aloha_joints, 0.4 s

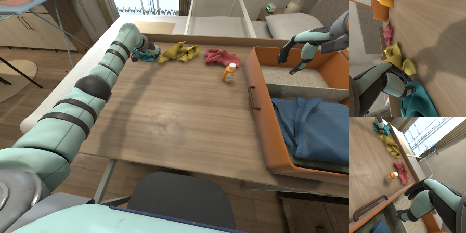R joints 77 83 -40 117 107 -97 64, 519 -270 194, 4 -13 -99, 96 28 0, 39, tips 13 14 105, 18 65 106, 3 65 105. L joints 76 30 -20 39 76 -68 -60, 775 233 25, 51 28 -81, -34 93 10, 1, tips 13 -32 104, 17 -47 105, 4 -46 104. Torso joints 191. Base. Head 9 49. Camera 168 11 425, 50 10 -86, 15 -99 -3
[1.332, 0.516, -0.341, 0.673, 1.324, -1.188, -1.046, 0.02, 0.013, -0.032, 0.104, 0.017, -0.047, 0.105, 0.004, -0.046, 0.104, 1.348, 1.450, -0.695, 2.037, 1.862, -1.691, 1.125, 0.48, 0.013, 0.014, 0.105, 0.018, 0.065, 0.106, 0.003, 0.065, 0.105, 0.191, 0.000, 0.000, 0.000, 0.149, 0.850]

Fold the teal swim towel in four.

[1.194, 0.637, -0.309, 1.053, 1.361, -1.336, -0.747, 0.00, 0.014, -0.047, 0.098, 0.017, -0.037, 0.101, 0.004, -0.043, 0.103, 1.336, 1.433, -0.673, 2.030, 1.906, -1.639, 1.104, 0.53, 0.013, 0.012, 0.105, 0.018, 0.068, 0.106, 0.003, 0.067, 0.105, 0.191, 0.000, 0.000, 0.000, 0.149, 0.850]
